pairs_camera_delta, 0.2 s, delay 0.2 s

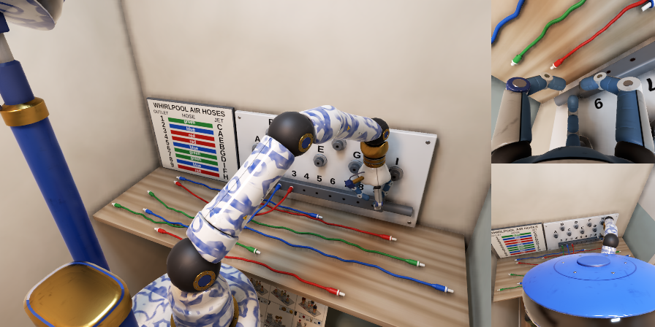R 401 119 1017, 21 82 53, 8 -56 83, 26, tips 0 -21 133, 18 11 133, -18 10 133. Base. Camera 1655, -7 -86 -50

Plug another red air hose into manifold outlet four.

position x=+29 y=+49 z=+15 rotation rx=+2.6 ry=+19.8 rz=+10.1 index index_x=+0 index_y=+0 index_z=+0 middle middle_x=-1 middle_y=+0 middle_z=+0 | base forward=+0 left=+0 turn_left=+0.0
